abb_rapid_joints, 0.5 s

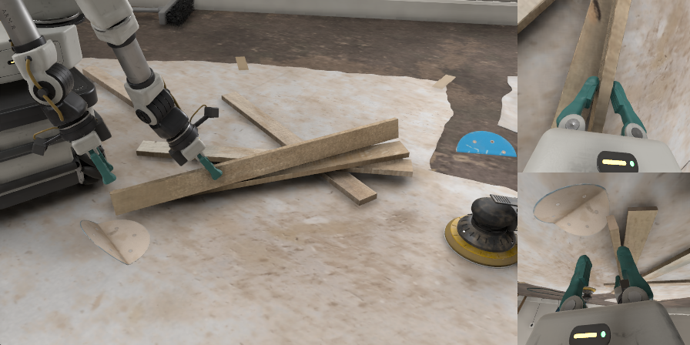R joints -52 52 -2 111 -4 -5 -21, 334 148 129, 24 27 -93, -95 25 -17, 38. L joints -5 70 -22 119 16 -31 -117, 380 364 71, 36 46 -81, 93 -29 24, 14. Torso joints 9. Camera 1142 -80 655, -67 50 -56, 59 80 1
T_ROB_R: MoveAbsJ [-52.4,52.2,-2.1,111.4,-4.4,-4.7,-21.2], vmax, fine, tool0;
T_ROB_R: g_MoveTo 38.1;
T_ROB_L: MoveAbsJ [-5.5,70.1,-21.5,119.4,16.1,-31.5,-116.9], vmax, fine, tool0;
T_ROB_L: g_MoveTo 14.1;
Set_torso [9.4];

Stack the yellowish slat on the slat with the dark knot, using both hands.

T_ROB_R: MoveAbsJ [-36.0,44.1,2.2,124.6,-13.5,-9.5,-26.1], vmax, fine, tool0;
T_ROB_R: g_MoveTo 72.0;
T_ROB_L: MoveAbsJ [7.0,73.3,-18.5,123.9,-1.2,-55.4,-112.4], vmax, fine, tool0;
T_ROB_L: g_MoveTo 0.0;
Set_torso [11.1];
